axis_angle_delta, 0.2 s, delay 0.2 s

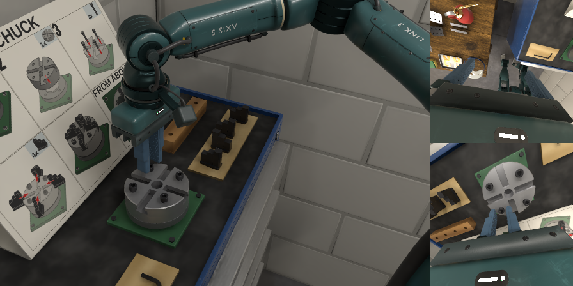R 524 -182 85, 0 0 -100, 15 99 0, 22. L 435 259 285, 0 0 -100, 0 -100 0, 110. Base. Camera 245 276 552, 27 -73 -63, -92 -38 6

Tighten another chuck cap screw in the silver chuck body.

right position: -0.8 0.8 1.2; rotation: 0.00 0.00 1.00 50.3
left position: 0.0 0.0 0.0
base: 0.0 0.0 0.0
